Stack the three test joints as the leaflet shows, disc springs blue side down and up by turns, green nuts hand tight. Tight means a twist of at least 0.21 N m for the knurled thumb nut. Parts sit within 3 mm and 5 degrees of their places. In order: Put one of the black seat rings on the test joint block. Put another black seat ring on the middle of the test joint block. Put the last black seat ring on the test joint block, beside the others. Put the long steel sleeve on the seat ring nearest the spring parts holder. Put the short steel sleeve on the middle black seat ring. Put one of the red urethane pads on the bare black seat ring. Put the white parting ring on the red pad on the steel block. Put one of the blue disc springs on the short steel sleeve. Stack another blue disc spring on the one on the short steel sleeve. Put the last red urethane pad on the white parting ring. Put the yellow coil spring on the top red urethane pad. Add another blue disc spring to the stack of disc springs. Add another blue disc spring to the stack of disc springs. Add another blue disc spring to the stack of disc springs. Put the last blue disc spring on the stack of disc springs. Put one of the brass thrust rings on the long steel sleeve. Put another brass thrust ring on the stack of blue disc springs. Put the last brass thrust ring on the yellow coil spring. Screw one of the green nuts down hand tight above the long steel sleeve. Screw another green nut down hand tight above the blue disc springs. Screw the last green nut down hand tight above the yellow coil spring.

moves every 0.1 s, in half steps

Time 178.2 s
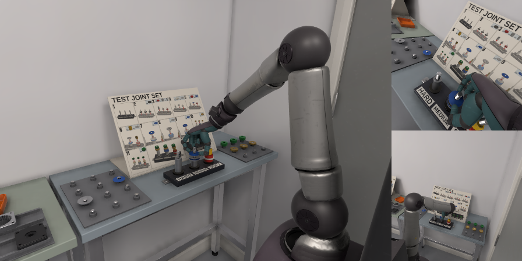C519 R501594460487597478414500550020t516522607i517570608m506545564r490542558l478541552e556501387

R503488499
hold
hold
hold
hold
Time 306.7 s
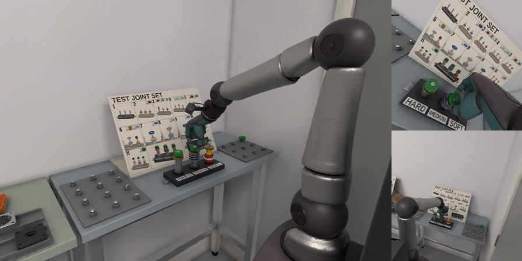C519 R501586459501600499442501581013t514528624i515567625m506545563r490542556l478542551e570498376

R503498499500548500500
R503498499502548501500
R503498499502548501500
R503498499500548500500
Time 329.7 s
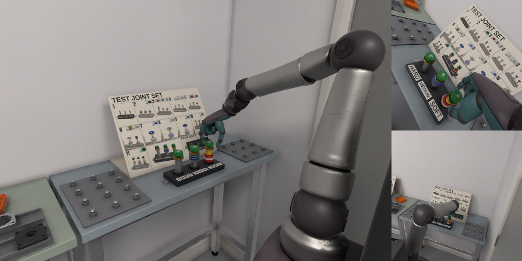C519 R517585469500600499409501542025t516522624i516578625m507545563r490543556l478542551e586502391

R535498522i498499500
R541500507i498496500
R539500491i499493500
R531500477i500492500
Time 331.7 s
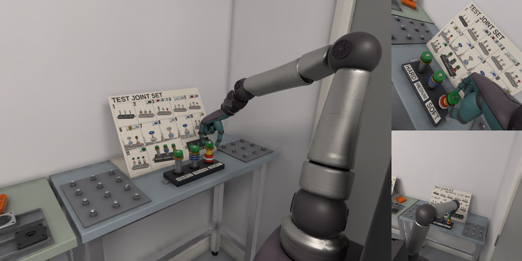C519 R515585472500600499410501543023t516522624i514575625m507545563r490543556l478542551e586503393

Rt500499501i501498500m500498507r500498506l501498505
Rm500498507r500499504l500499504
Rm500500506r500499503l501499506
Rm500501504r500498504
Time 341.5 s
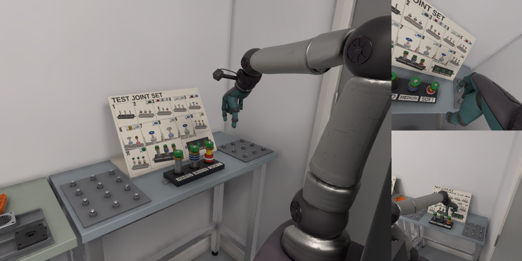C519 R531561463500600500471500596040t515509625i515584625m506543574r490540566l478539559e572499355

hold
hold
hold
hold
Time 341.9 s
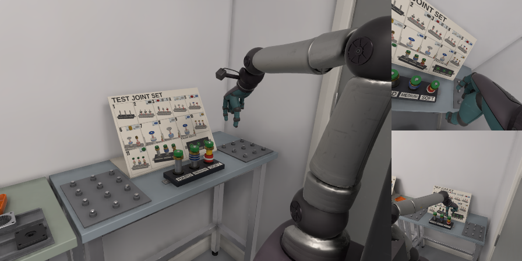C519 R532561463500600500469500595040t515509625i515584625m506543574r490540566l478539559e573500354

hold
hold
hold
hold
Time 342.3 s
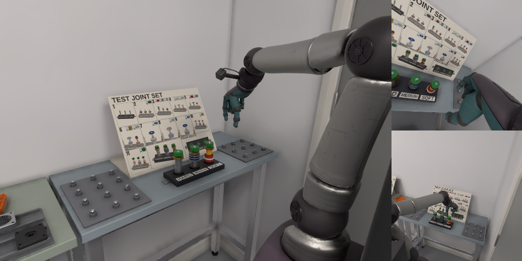C519 R532561463500600500469500595040t515509625i515584625m506543574r490540566l478539559e573500354

hold
hold
hold
hold
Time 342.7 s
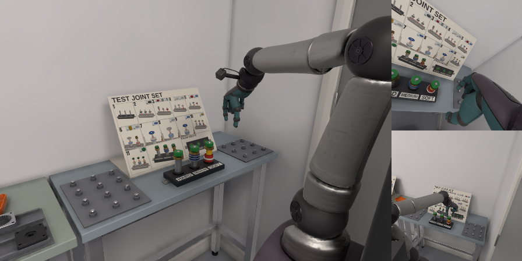C519 R532561463500600500469500595040t515509625i515584625m506543574r490540566l478539559e573500354

done
